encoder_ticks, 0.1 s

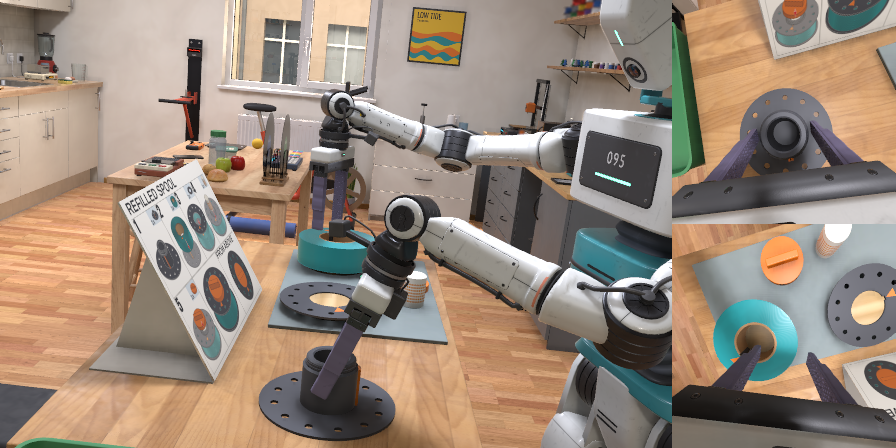R joints 70 57 -50 70 -109 108 -135, 513 -479 131, 0 0 -100, 62 79 0, 85. L joints 62 22 -57 80 -129 85 23, 615 103 51, 33 -14 -93, -38 -92 0, 95. Torso joints 391. Camera 830 999 500, -22 -95 -24, -98 20 9
2845,2695,1481,2845,810,3275,507,85,2756,2293,1397,2954,584,3019,2314,95,391

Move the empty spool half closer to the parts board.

2845,2695,1481,2845,810,3275,507,85,2756,2293,1397,2954,584,3019,2314,70,391
